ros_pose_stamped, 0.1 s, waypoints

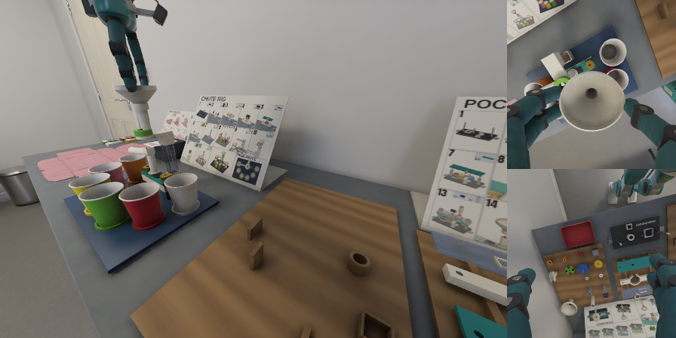R 285 -332 370, 0 0 -100, 0 100 0, 126, tips 0 -75 146, 12 74 147, -12 74 147. L 266 504 290, 1 0 -100, -35 -94 -1, 69, tips 0 45 145, 12 -40 146, -12 -40 146. Base. Head 46 24. Camera 173 66 271, 64 66 -41, 72 -70 0
right_pose: {position: {x: 0.2845, y: -0.3316, z: 0.3702}, orientation: {x: 0.000, y: 1.000, z: -0.002, w: 0.000}}
right_gripper: {position: 0.1261}
right_thumb: {thumb_x: 0.0000, thumb_y: -0.0749, thumb_z: 0.1456}
right_index: {index_x: 0.0115, index_y: 0.0737, index_z: 0.1467}
right_middle: {middle_x: -0.0115, middle_y: 0.0737, middle_z: 0.1467}
left_pose: {position: {x: 0.2659, y: 0.5035, z: 0.2898}, orientation: {x: -0.984, y: 0.180, z: -0.006, w: 0.004}}
left_gripper: {position: 0.0686}
left_thumb: {thumb_x: 0.0000, thumb_y: 0.0454, thumb_z: 0.1455}
left_index: {index_x: 0.0115, index_y: -0.0404, index_z: 0.1464}
left_middle: {middle_x: -0.0115, middle_y: -0.0402, middle_z: 0.1464}
base: {forward: 0.0000, left: 0.0000, turn_left: 0.000}
head: {pan: 0.800, tilt: 0.419}

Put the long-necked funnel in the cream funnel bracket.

right_pose: {position: {x: 0.2844, y: -0.3311, z: 0.3700}, orientation: {x: 0.000, y: 1.000, z: -0.003, w: 0.005}}
right_index: {index_x: 0.0115, index_y: 0.0736, index_z: 0.1468}
right_middle: {middle_x: -0.0115, middle_y: 0.0736, middle_z: 0.1468}
left_pose: {position: {x: 0.2400, y: 0.5708, z: 0.3101}, orientation: {x: -0.984, y: 0.177, z: -0.002, w: -0.002}}
left_gripper: {position: 0.0547}
left_thumb: {thumb_x: 0.0000, thumb_y: 0.0332, thumb_z: 0.1446}
left_index: {index_x: 0.0115, index_y: -0.0305, index_z: 0.1455}
left_middle: {middle_x: -0.0115, middle_y: -0.0310, middle_z: 0.1455}
base: {forward: -0.0008, left: -0.0002, turn_left: 0.000}
head: {pan: 0.794, tilt: 0.419}
